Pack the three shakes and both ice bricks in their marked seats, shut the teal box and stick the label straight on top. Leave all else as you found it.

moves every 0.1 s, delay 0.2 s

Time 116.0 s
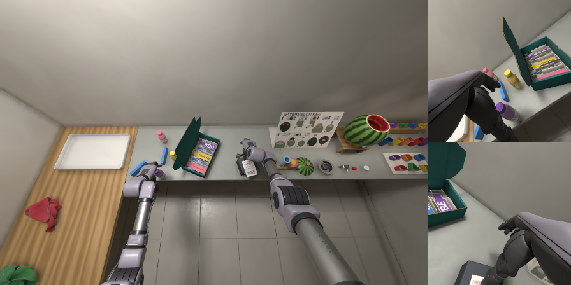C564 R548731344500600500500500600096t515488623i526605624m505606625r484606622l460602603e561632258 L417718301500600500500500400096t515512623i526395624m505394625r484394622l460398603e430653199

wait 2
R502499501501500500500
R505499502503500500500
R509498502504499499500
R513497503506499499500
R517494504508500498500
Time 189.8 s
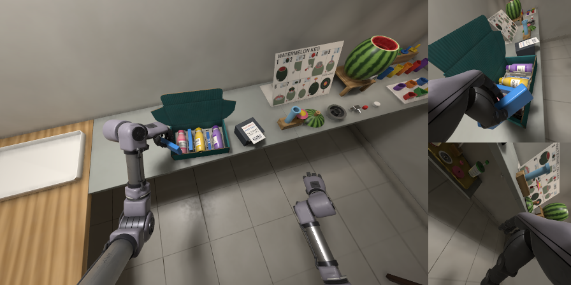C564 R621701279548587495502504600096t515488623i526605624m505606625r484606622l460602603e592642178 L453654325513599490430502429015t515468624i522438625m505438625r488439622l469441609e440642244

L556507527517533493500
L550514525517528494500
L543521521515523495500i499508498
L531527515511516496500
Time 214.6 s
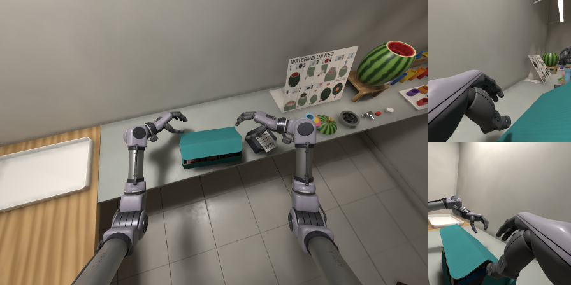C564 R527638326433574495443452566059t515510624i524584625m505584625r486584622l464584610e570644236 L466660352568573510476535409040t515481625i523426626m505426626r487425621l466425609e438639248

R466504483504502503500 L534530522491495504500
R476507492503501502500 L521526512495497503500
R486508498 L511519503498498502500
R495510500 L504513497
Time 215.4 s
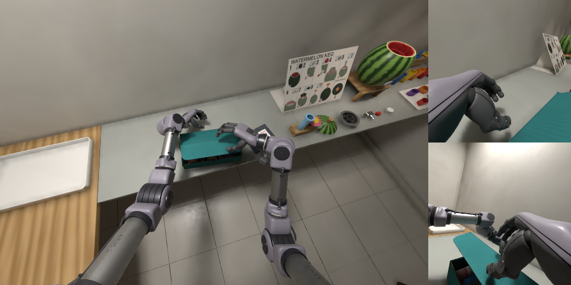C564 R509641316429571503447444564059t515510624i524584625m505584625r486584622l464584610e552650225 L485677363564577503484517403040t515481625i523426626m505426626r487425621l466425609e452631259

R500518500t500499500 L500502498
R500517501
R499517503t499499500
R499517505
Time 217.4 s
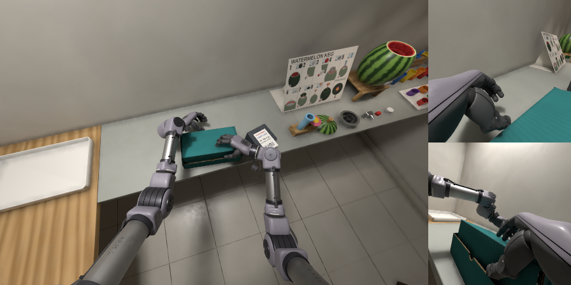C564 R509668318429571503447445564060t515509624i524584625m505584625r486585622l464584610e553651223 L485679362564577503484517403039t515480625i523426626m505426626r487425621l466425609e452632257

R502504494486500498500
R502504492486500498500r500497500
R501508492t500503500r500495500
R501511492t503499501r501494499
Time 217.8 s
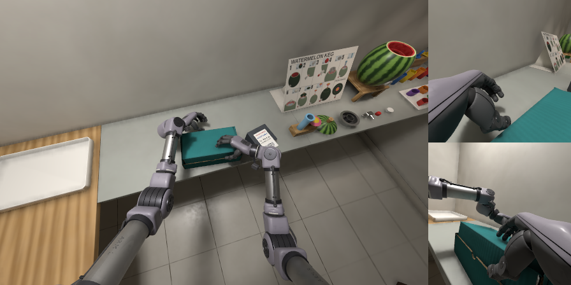C564 R509669316431572492446457573058t512511624i524584625m505585625r486588622l464586609e552651223 L485678362564577503484517403040t515481625i523426626m505426626r487425621l466425609e452632257

R500514493501500500500t503498501r501494499
R500514494503500500500r501494500
R500513495503500500500l501497500
R501511495502500500500
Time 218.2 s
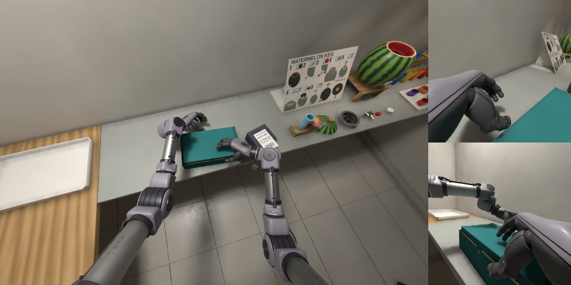C564 R510672314431572492446457573059t514510624i524584625m505585625r486586621l464586609e552651221 L485678362564577503484517403040t515481625i523426626m505426626r487425621l466425609e452632257

R501504495r500496500 L500496500
R501497494499499500500 L499491502
R501489493 L499485504
R501482493r500498500 L499482506
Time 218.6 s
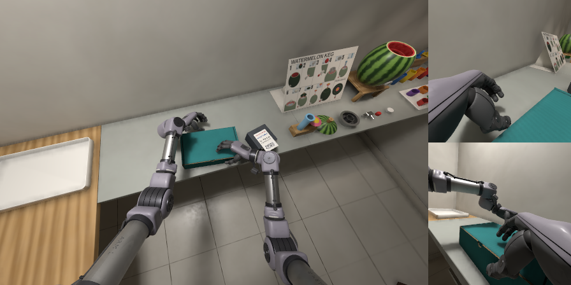C564 R510674313431572494446454571060t515510625i524584625m505585625r486583621l464584609e553651220 L485677362564577503484517403040t515481625i523426626m505426626r487425621l466425609e452632257

R501483495r500502500l500501500 L499483506
R500488496r500503500 L500488505
R500494497r500503500 L500494502
R500497499 L500498501
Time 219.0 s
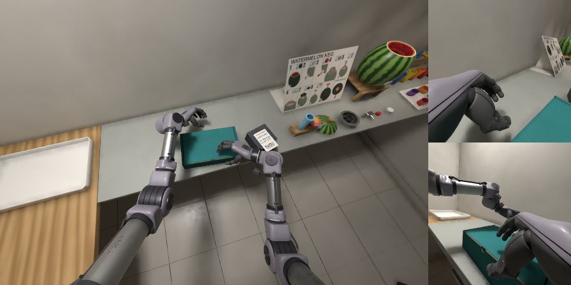C564 R510669311431572493446455571060t515509625i524584625m505585625r486582621l464584609e553652218 L484671364564577503484517403040t515481625i523426626m505426626r487425621l466425609e452630259

hold
hold
R509500500501500501500t500501500i500498500m500498500r500498500l501498500 L495498497499498499500
R520499499503499501500t500504500i499494500m500495500r500495500l501494500 L488496492498496498500
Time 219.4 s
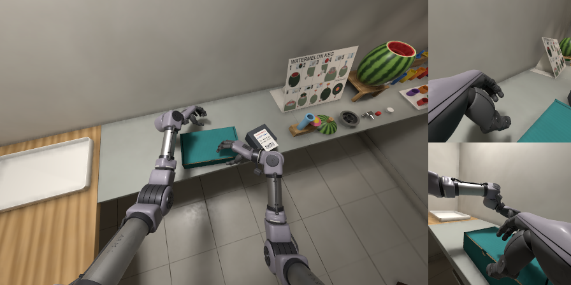C564 R510667310431572493446455571060t515509625i524584625m505584625r486584621l464585609e553652218 L484670365564577503484517403040t515481625i523426626m505426626r487425621l466425609e452630259

R537498498505497503500t500508500i499491500m500492500r501491500l502491500 L479493483497492496500
R552498498508496504500t500511500i499490500m500490500r501490500l502490500 L471489475495487494500
R563499498510498506500t500511500i499489500m500489500r501489500l502490500 L467486466494482491500
R569500498511501507500t500510500i499490500m500489500r501490500l501495500 L464485459493478488500
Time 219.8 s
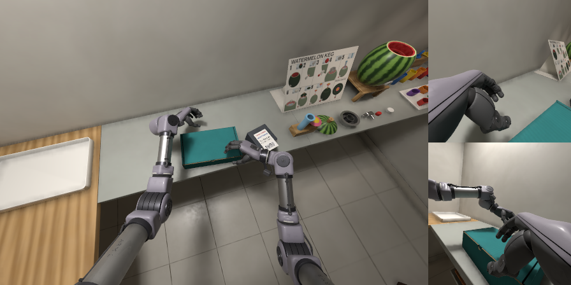C564 R524667310429570496445448566045t515516625i523575625m505577625r487576622l466576609e571650217 L476666359567574507496513401040t515481625i523426626m505426626r487425621l466425609e449638250

R571502498512505507500t500505500i500495500m500495500r500495500l501495500 L465490455493476485500
R571505500514508506500t500504500i500497500m500495500r500496500l501496500 L466496454494475482500
R571507502516511505500t500503499m500499500 L467504451495473479500
R567509503516514504500t501512497i499493499m500496499 L470510448496472477500
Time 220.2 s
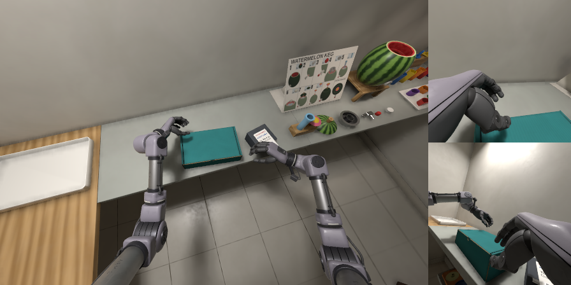C564 R553667310423563512454432558027t515525625i522567625m505567625r487567622l467568609e599640213 L461661342575561525531501405040t515481625i523426626m505426626r487425621l466425609e444650227

R554514508515518502500t500501500i500499500m500499500 L475514449498474477500
R540518515513520500500t501508498i500496499m500497499 L479515452499477478500
R520518516509516499500t500496501i500503500m500501500 L485512463500483482500
R504513511504508499500 L492507477501490488500
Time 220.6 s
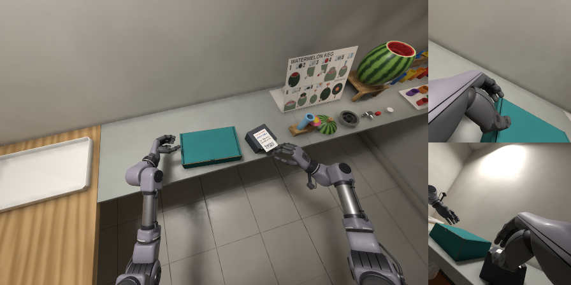C564 R579673316430554546470419551016t515532623i522563625m505564625r488565621l468567609e608634212 L449666320576535554563480425040t515481625i523426626m505426626r487425621l466425609e443653197

R498507508501503499500i500503501 L496503491501495494500
hold
L500501500500500499500
hold
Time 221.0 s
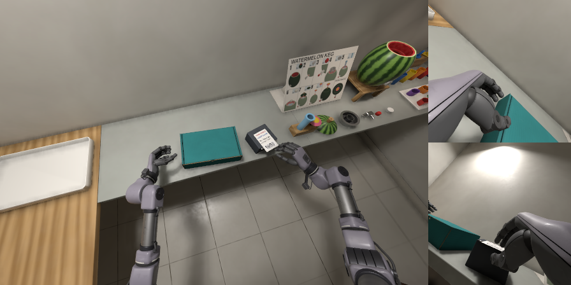C564 R579675318433554550472418550022t515529624i522566625m505566625r488565621l468567609e606635213 L448667316575529560566475429040t515481625i523426626m505426626r487425621l466425609e444653189

hold
R497500503
R495500506
R492500509
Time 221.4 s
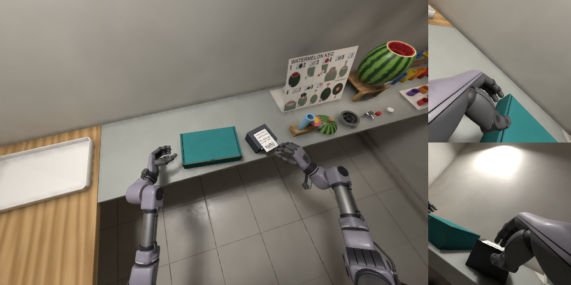C564 R578675318433554550472418550022t515529624i522566626m505566625r488565621l468567609e606635213 L448667316575528560566475429040t515481625i523426626m505426626r487425621l466425609e443653189

R490500510
R489500511
R490500510
R492500509
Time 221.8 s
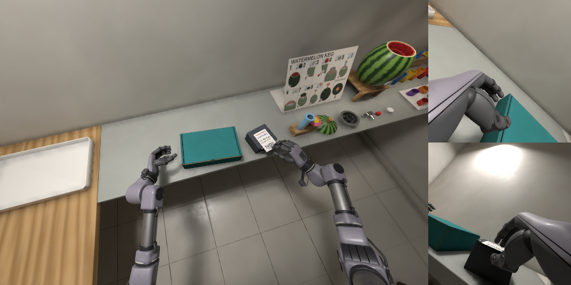C564 R575675322433554550472418550022t515529624i522566626m505566625r488565621l468567609e603637216 L448667316575528560566475429040t515481625i523426626m505426626r487425621l466425609e443653189

R494500507
R496500504
hold
hold
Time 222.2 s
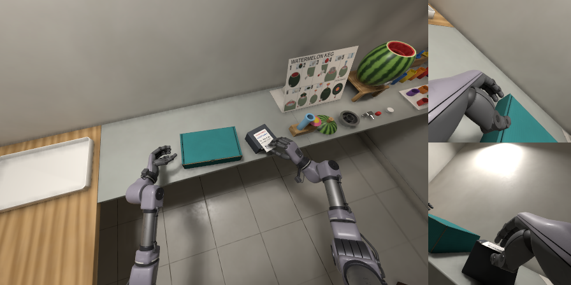C564 R572675325432554550472418550022t515529624i522566626m505566625r488565621l468567609e600638219 L448667316575528560566475429040t515481625i523426626m505426626r487425621l466425609e443653189

Rt500501500i500498500m500499500r500499500l500498500
Rt500504500i499494500m500496500r500495500l501495500
hold
Rt500504500i499494499m500496500r500495500l501495500
Rt500503500i499494499m500496500r500495500l501495500
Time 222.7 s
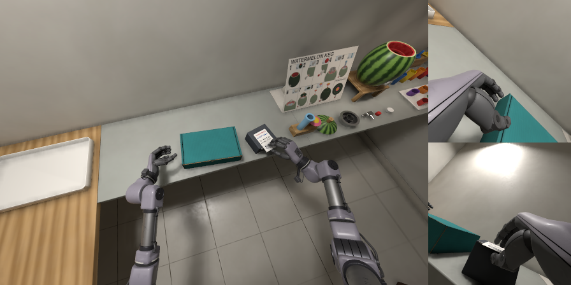C564 R572675325433554550472418550016t515531624i522561626m505563625r488562622l469563609e600638219 L448667316575528560566475429040t515481625i523426626m505426626r487425621l466425609e443653189

Rt500503500i500495500m500496500r500495500l501495500
Rt500503500i500496500m500495500r500495500l501495500
Rt500503500i500496500m500495500r500499500l501495500
R500500500t500504500i500495500m500495500l501495500
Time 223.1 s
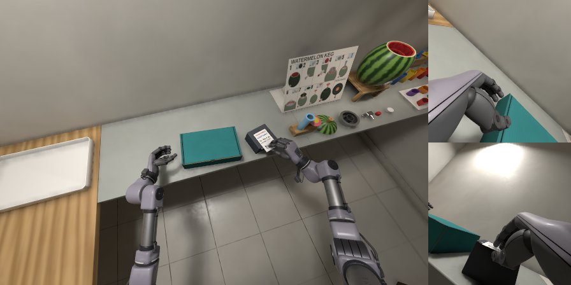C564 R572675325433554550472418550007t515534624i521555625m505558625r488557622l470557609e600638219 L448667316575528560566475429040t515481625i523426626m505426626r487425621l466425609e443653189

Rt500505500m500501500r500500499
Rt500503500m500500499
Rt500506498i500498498m500497498r500499500l501497500
Rt501508497i500495498m500496499r500499500
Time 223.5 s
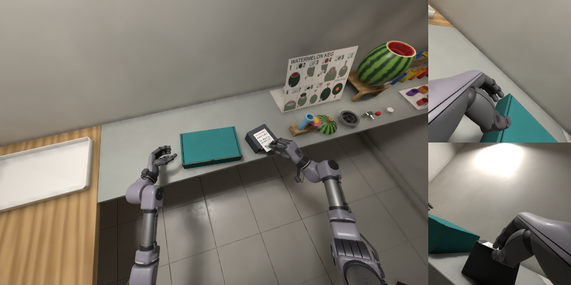C564 R572675325433554550472418550004t515536625i521552626m505557625r488558621l471552609e600638219 L448667316575528560566475429040t515481625i523426626m505426626r487425621l466425609e443653189

Rt501510497i500495498
Rt500510497i499493498m500495499r500498499l500498500
Rt500510497
Rt500510497i499492497m500494498
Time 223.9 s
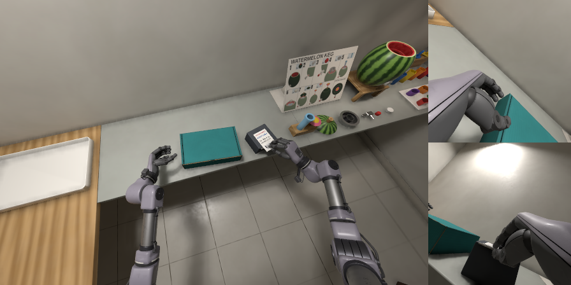C564 R572675325432554550472418550001t516538624i521552626m505556625r488557622l471550610e600638219 L448667316575528560566475429040t515481625i523426626m505426626r487425621l466425609e443653189

Rt501511496 L500498501
R499498501t501512496i499491497 L498492503501501501500
R498494502 L495483505502501503500
R498490503i499492496 L491467510503501506500
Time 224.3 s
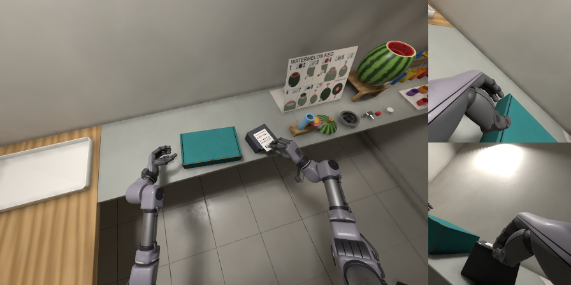C564 R572674325432554550472418550000t515539624i521551625m505554625r488556621l471549610e601638218 L448666316575528559565476428040t515481625i523426626m505426626r487425621l466425609e443653189

R498486504m500497499l500498499 L488452515504502508500
R497484505t501512496i499491496l500498499 L485442519504503509500
R497484505t501506498i499492497m500499500r500501500 L484438519505503510500
R496483507l500501500 L484433520505502511500
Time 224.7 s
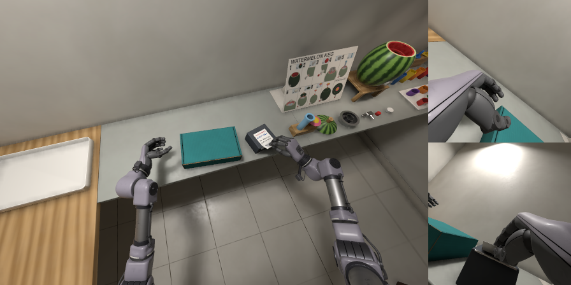C564 R571669327433554550472418550000t515541623i521552625m505552625r488555621l472547609e602637217 L443648322574533559565486426040t515481625i523426626m505426626r487425621l466425609e437653197

R495482509 L484434520505502512500
R495479509 L484434520505502512500
R495477508501501500500 L484435519505502512500
R496474507 L485439518504501511500
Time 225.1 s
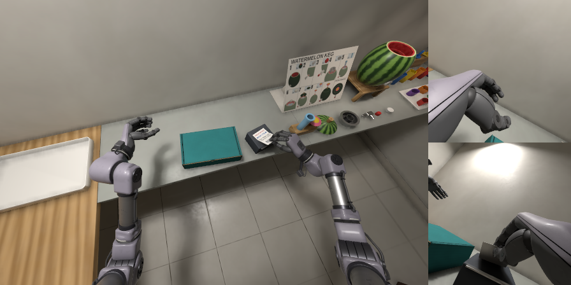C564 R569661330433554550472418550000t515540624i521551625m505553625r488556621l472548609e603637218 L436621330570541559564502423040t515481625i523426626m505426626r487425621l466425609e425650215

R496473506 L487446516503501510500
R493470505502499503500 L491459512503501507500
R485471505503498505500 L494475508502501504500
R472480507503498506500 L497489503
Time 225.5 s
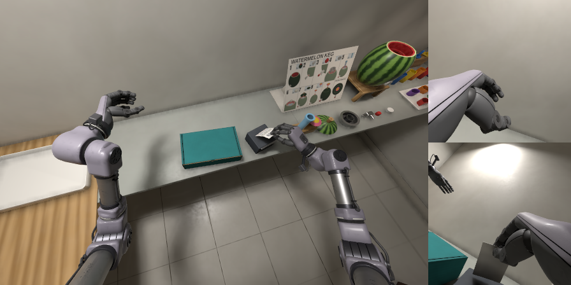C564 R567650333432553551473417549000t515540624i521551625m505553625r488556621l472548609e605635218 L431599337564547560561515422040t515481625i523426626m505426626r487425621l466425609e416643233

R461490509503497505500m500497498
R464496509502498504500
R476498506501499502500
R490499503
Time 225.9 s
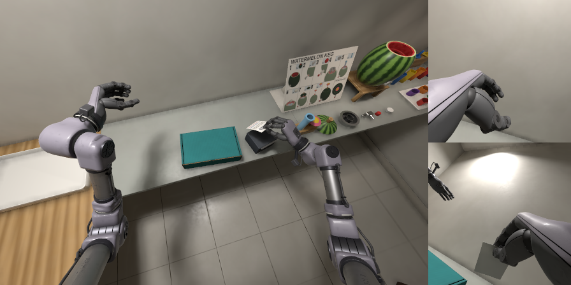C564 R554644336427546550477414545000t515540624i521551625m505552625r488556621l472548609e596640222 L430596338564548560561516422040t515481625i523426626m505426626r487425621l466425609e415641236

hold
hold
hold
B499502499
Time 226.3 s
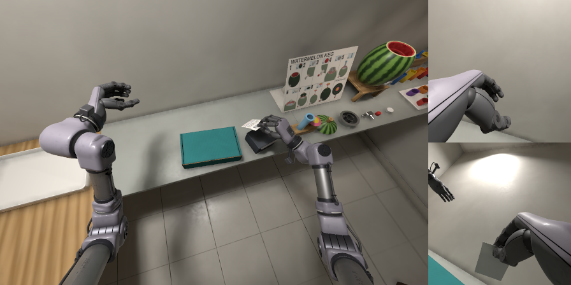C564 R551644337426545550478413545000t515540624i521551625m505552625r488556621l472548609e593641223 L430596338564548560561516422040t515481625i523426626m505426626r487425621l466425609e415641236

B497510495
B493522489
B489534482
B486545477
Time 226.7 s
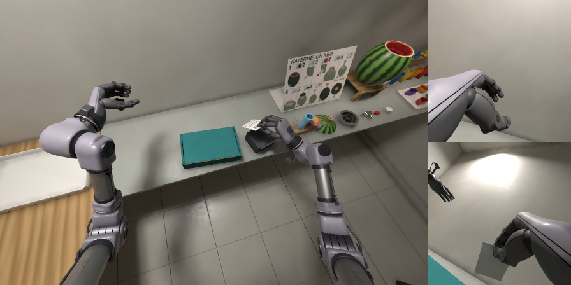C564 R551643337426545550477413545000t515540624i521551625m505552625r488556621l472548609e593641223 L430596338564547560561516422040t515481625i523426626m505426626r487425621l466425609e415641236

B484553473
B483558470
B482563467
B482565466
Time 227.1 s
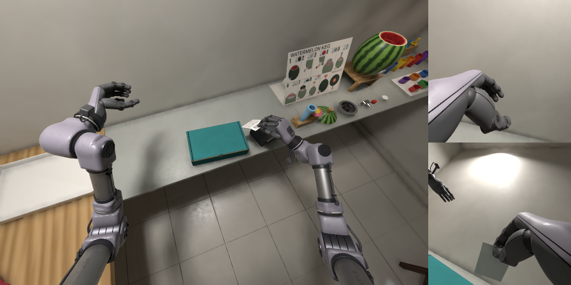C564 R551644337426545550478413545000t515540624i521551625m505552625r488556621l472548609e593641223 L430596338564548560561516422040t515481625i523426626m505426626r487425621l466425609e415641236

B481566466
B482562468
B483557471
B485550474
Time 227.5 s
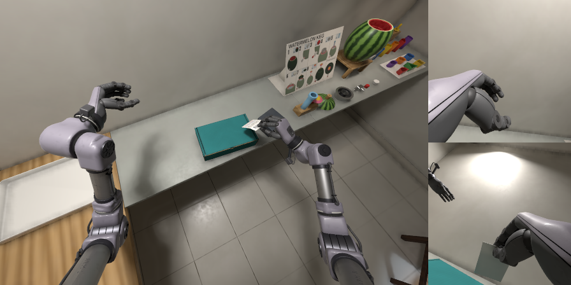C564 R551644337426545550478413545000t515540624i521551625m505552625r488556621l472548609e594641223 L430596337564548560561516422040t515481625i523426626m505426626r487425621l466425609e415641236

R500499500500499500500 B488541478
B491532483
B494520490
B497508496
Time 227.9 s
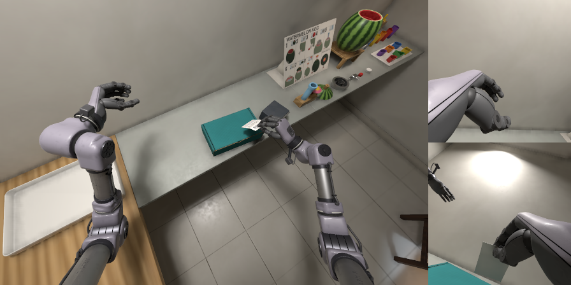C564 R551644337426545550477413545000t515540624i521551625m505552625r488556621l472548609e594641223 L430596337564548560561516422040t515481625i523426626m505426626r487425621l466425609e415641236

R502500501
hold
hold
hold
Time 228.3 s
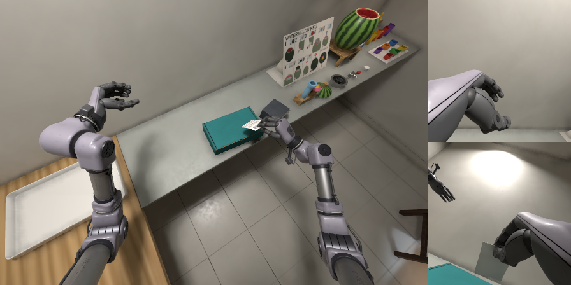C564 R551644337426545550477413545000t515540624i521551625m505552625r488556621l472548609e593641223 L430596338564548560561516422040t515481625i523426626m505426626r487425621l466425609e415641236

hold
hold
R495500504
R488500508499501500500
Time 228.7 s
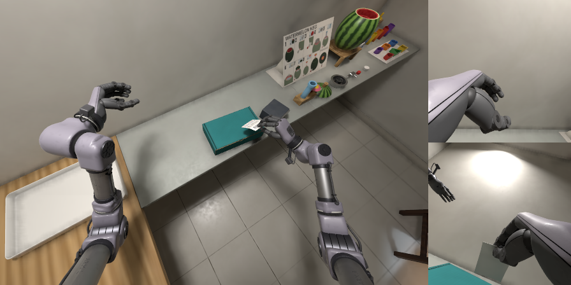C564 R551644337426545550477413545000t515540624i521551625m505552625r488556621l472548609e593641224 L430596338564548560561516422040t515481625i523426626m505426626r487425621l466425609e415641236

R477500516499502499500
R468500522499504498500
R462502527498505497500
R461504527498506496500i499491497
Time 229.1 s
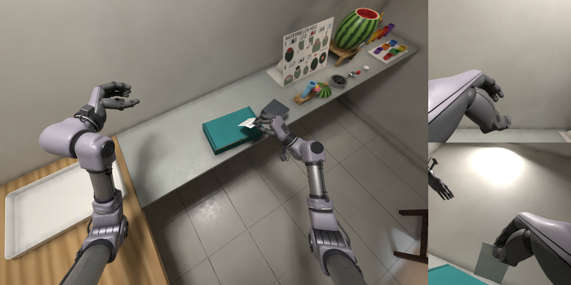C564 R542644343428547551477414546000t515540624i521551625m505552625r488556621l472548609e583644228 L430596338564548560561516422040t515481625i523426626m505426626r487425621l466425609e415641236

R467509523498506495500t501508497i499491496
R475514517498506495500t501510497i499490496m500497499
R485515509498504497500
R493513503499502498500
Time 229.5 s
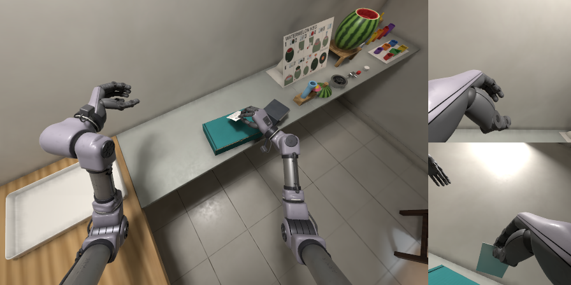C564 R529648353435552555476417551000t515540624i521550625m505552625r488556621l472548609e565646235 L430596338564548560561516422040t515481625i523426626m505426626r487425621l466425609e415641236

R499507501t501508497i499492496
Rt501506498i499493497
hold
hold
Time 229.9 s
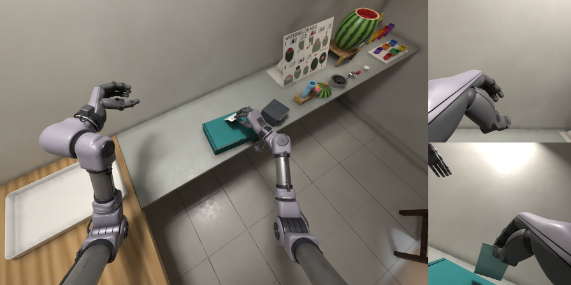C564 R527651354437554556476418552000t515540624i521550625m505552625r488556621l472548609e562646235 L430596338564548560561516422040t515481625i523426626m505426626r487425621l466425609e415641236

R500505499
R501511500
R501516499
R501517498
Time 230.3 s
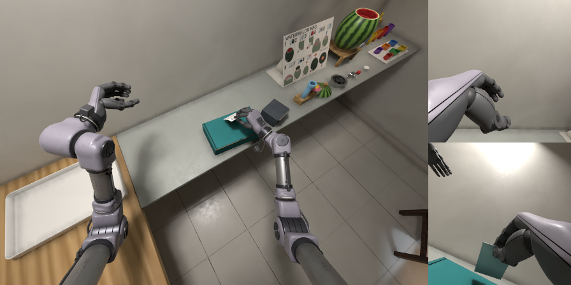C564 R527653354437554556476418552000t515540624i521550625m505552625r488556621l472548609e563646235 L430596338564548560561516422040t515481625i523426626m505426626r487425621l466425609e415641236

R502518495
R504517492
R505515490
R505514491
